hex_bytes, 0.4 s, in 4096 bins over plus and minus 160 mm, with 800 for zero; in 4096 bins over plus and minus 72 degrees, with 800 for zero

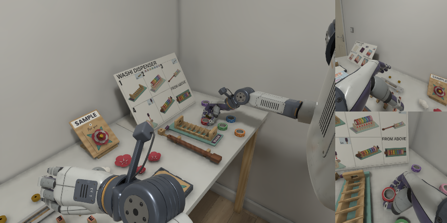R 167 583 923, -51 84 -18, -33 0 94, 26, tips 16 18 124, 16 73 125, 6 44 71, -10 40 63, -21 39 57. L -191 343 340, -34 61 72, 94 30 18, 96, tips 15 12 123, 21 -106 124, 4 -106 125, -13 -107 122, -28 -104 102. Base. Camera 597, -2 50 87, 100 3 0

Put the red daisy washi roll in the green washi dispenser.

93A7C464A82C7946FDE468008008008008008008008017DD8017FF7E08018067DE800800800800800800000800800800800800800800800800800800800800800800800800800
